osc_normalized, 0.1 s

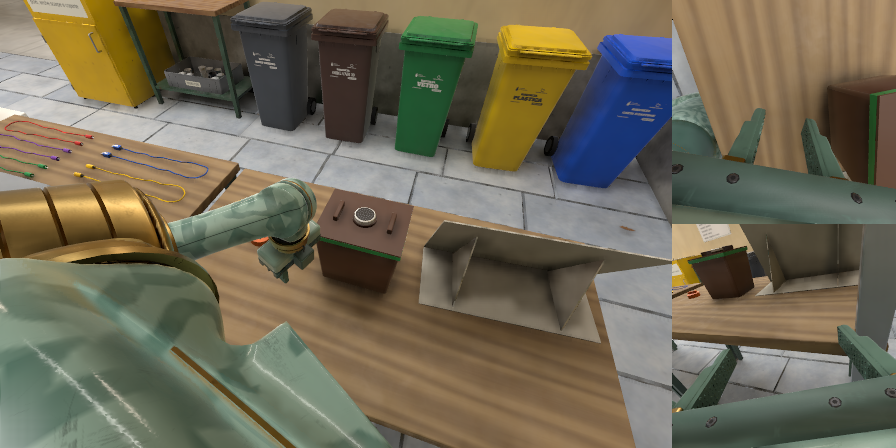R 305 -256 92, 60 79 -15, 80 -60 2, 110. L 265 404 202, 7 17 -98, 99 12 9, 41. Base. Head 48 47. Camera 76 60 739, 46 51 -73, 75 -66 0

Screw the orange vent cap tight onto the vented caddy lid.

[0.000, 0.000, 0.000, 0.000, 0.000, 0.000, -1.00, 0.000, 0.000, 0.000, 0.000, 0.000, 0.000, 0.26, -0.044, 0.123, -0.011, 0.000, 0.000]
